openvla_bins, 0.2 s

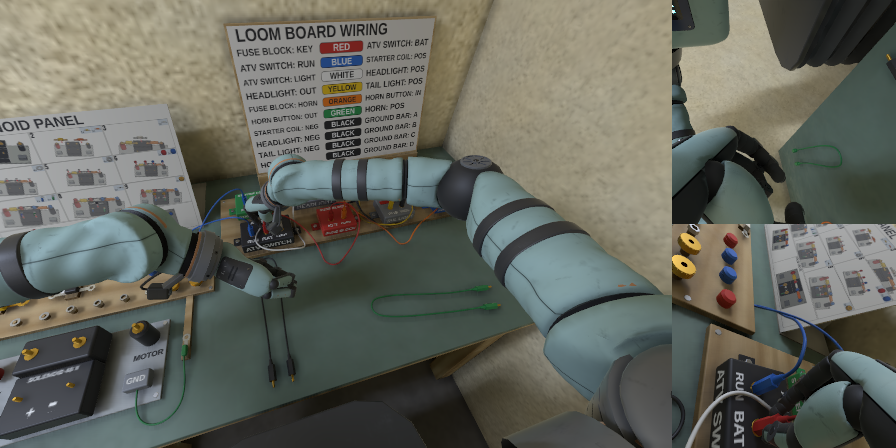R -169 4 638, 1 59 80, -91 -33 26, 0, tips 10 31 104, 14 48 105, 5 38 53. L -87 81 436, 38 4 93, -83 -42 36, 12, tips 14 -22 91, 14 -57 91, 6 -37 62. Base. Head -16 43. Camera 545, 2 -67 -74

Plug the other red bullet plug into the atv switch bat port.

128 123 123 128 128 128 0 128 128 128 128 128 128 128 128 128 128 128 129 128 128 128 38 128 128 128 128 128 128 128 128 128 128 128 128 128 128
